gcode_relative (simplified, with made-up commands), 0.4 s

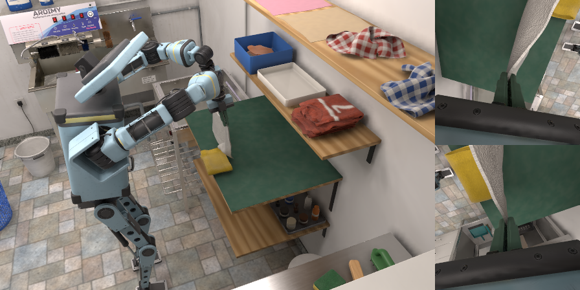R 536 -93 1138, 14 -27 -95, 99 -1 15, 3. L 568 168 1153, 21 0 -98, -98 1 -21, 3. Base. Camera 152 -1346 2092, 20 74 -64, 95 -30 -5

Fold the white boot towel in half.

T1 G91 G1 X-2.1 Y0.1 Z0.0 A0.0 B0.0 C0.0 S3.2
T2 G91 G1 X-6.6 Y0.4 Z-1.1 A-0.2 B0.8 C0.0 S0.0
